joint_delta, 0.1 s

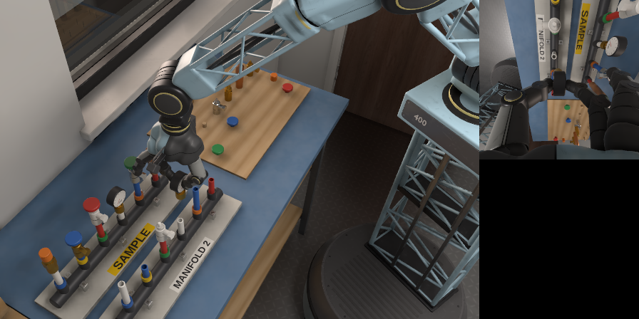R joints 1 44 -32 98 29 44 19, 697 -293 255, 1 -5 -100, 42 -91 5, 15, tips 0 -20 175, 30 95 176, 0 18 177, -30 94 176. Torso joints 709. Base. Camera 1024 362 1154, -40 -52 -75, -81 59 2

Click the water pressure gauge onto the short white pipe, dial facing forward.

R493521512489510488513485t500528487i500500500m500458475r500500500
